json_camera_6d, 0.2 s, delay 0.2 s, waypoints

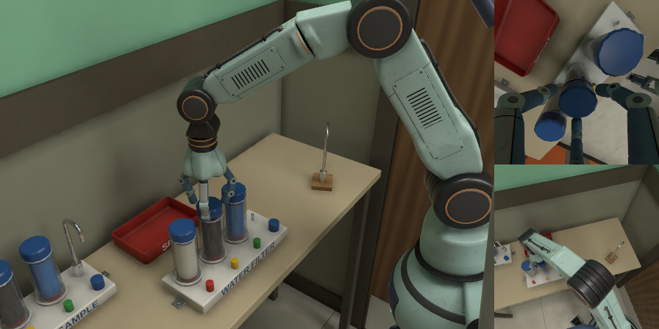R -86 87 1012, 2 84 54, 86 26 -44, 64, tips 0 -40 147, 34 20 146, -35 20 146. Base. Camera 1619, -2 -84 -54
{"arm": {"position": [-0.086, 0.087, 1.012], "rotation": [0.513, -0.473, 0.716, 0.858, 0.261, -0.442], "gripper": 0.064, "thumb": [0.000, -0.040, 0.147], "index": [0.034, 0.020, 0.146], "middle": [-0.035, 0.020, 0.146]}, "base": [0.000, 0.000, 0.000]}

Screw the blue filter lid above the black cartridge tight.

{"arm": {"position": [-0.086, 0.087, 1.012], "rotation": [0.344, -0.514, 0.786, 0.939, 0.168, -0.301], "gripper": 0.064, "thumb": [0.000, -0.040, 0.146], "index": [0.034, 0.019, 0.146], "middle": [-0.034, 0.019, 0.146]}, "base": [0.000, 0.000, 0.000]}
